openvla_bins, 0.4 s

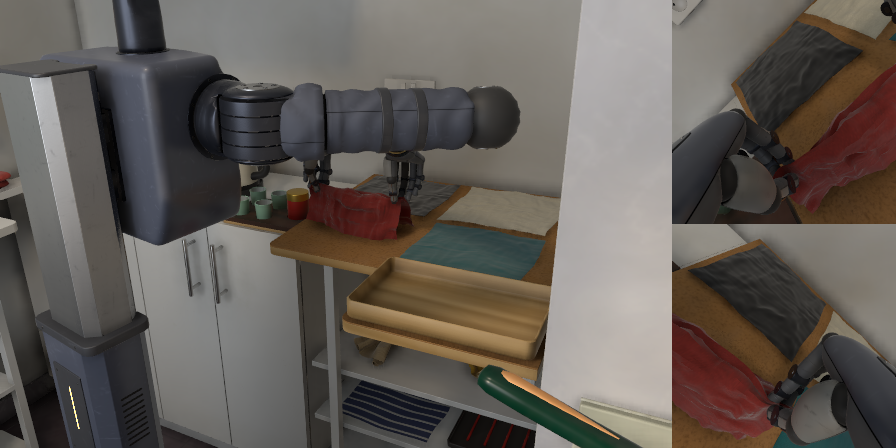R 131 -63 1387, 0 92 38, 34 -36 87, 1, tips 15 33 124, 20 47 124, 5 52 124, -13 47 121, -27 49 109. L -41 -87 1468, 5 94 35, -63 30 -71, 0, tips 16 -41 123, 22 -55 125, 4 -54 125, -12 -49 122, -27 -51 109. Base. Camera 1421, -3 -93 -37

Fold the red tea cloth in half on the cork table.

137 106 139 130 127 130 2 128 128 128 128 128 128 128 128 128 128 128 128 128 128 128 137 106 139 128 129 126 0 128 128 128 128 128 128 128 128 128 128 128 128 128 128 128 128 128 128
